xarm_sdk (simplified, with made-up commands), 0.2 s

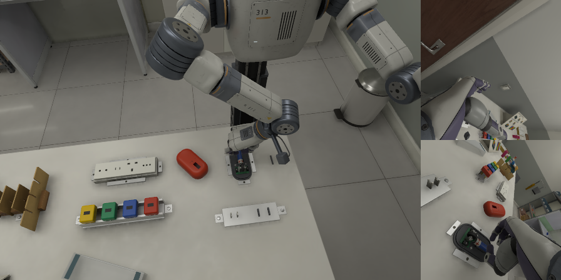R 434 -152 39, -18 1 -98, -3 -100 0, 0, tips 17 35 106, 19 58 108, 7 43 70, -10 39 63, -22 39 59. L 608 149 481, 15 -99 2, -91 -13 39, 96, tips 15 12 123, 21 -106 124, 4 -106 125, -13 -107 122, -28 -104 102. Camera 848 -258 768, -55 2 -84, 11 99 -5
right.set_servo_cartesian([433.7, -151.8, 39.4, -179.9, 10.5, -1.6])
right.set_gripper_position(3)
right.move_thumb(17.4, 35.2, 106.4)
right.move_index(18.5, 58.2, 107.7)
right.move_middle(6.6, 42.7, 70.4)
right.move_ring(-9.6, 39.5, 63.2)
right.move_little(-21.6, 39.2, 58.8)
left.set_servo_cartesian([607.7, 149.4, 480.7, 87.7, -67.1, 10.5])
left.set_gripper_position(850)
left.move_thumb(15.0, 12.0, 123.1)
left.move_index(21.1, -105.6, 124.2)
left.move_middle(4.0, -106.2, 125.3)
left.move_ring(-12.6, -106.9, 121.5)
left.move_little(-28.1, -104.4, 102.2)

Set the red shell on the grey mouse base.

right.set_servo_cartesian([432.2, -152.2, 54.4, -180.0, 10.6, -1.6])
right.set_gripper_position(9)
right.move_thumb(17.4, 34.7, 106.2)
right.move_index(18.6, 58.7, 107.4)
right.move_middle(6.6, 42.7, 72.4)
right.move_ring(-9.6, 39.6, 64.5)
right.move_little(-21.3, 39.2, 59.0)
left.set_servo_cartesian([606.2, 149.3, 481.0, 87.7, -67.2, 10.5])
